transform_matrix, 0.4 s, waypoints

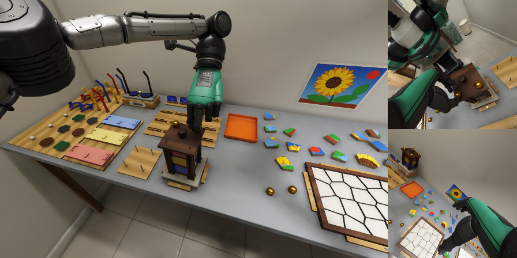R 407 -365 418, 1 0 -100, 100 -1 1, 96, tips 15 -12 123, 21 106 124, 4 106 125, -13 107 122, -28 104 102. L 470 54 192, 1 0 -100, 100 -8 1, 18, tips 15 -30 124, 24 -63 125, 6 -63 125, -11 -43 56, -22 -42 51. Base. Head 9 33. Camera 161 13 461, 72 13 -68, 15 -99 -3
right matrix: 0.009 1.000 0.007 0.407 1.000 -0.009 0.001 -0.365 0.002 0.007 -1.000 0.418; gripper: 0.096; thumb: 0.015 -0.012 0.123; index: 0.021 0.106 0.124; middle: 0.004 0.106 0.125; ring: -0.013 0.107 0.122; little: -0.028 0.104 0.102
left matrix: 0.084 0.996 0.006 0.470 0.996 -0.084 -0.004 0.054 -0.003 0.006 -1.000 0.192; gripper: 0.018; thumb: 0.015 -0.030 0.124; index: 0.024 -0.063 0.125; middle: 0.006 -0.063 0.125; ring: -0.011 -0.043 0.056; little: -0.022 -0.042 0.051
base: 0.000 0.000 0.000
head: 0.151 0.581

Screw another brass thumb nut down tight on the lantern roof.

right matrix: 0.000 1.000 -0.001 0.408 1.000 0.000 0.000 -0.364 0.000 -0.001 -1.000 0.417
left matrix: -0.770 0.638 0.003 0.472 0.638 0.770 -0.002 0.055 -0.004 0.000 -1.000 0.192; gripper: 0.025; thumb: 0.015 -0.027 0.124; index: 0.024 -0.067 0.125; middle: 0.006 -0.066 0.125; ring: -0.010 -0.040 0.064; little: -0.021 -0.040 0.059
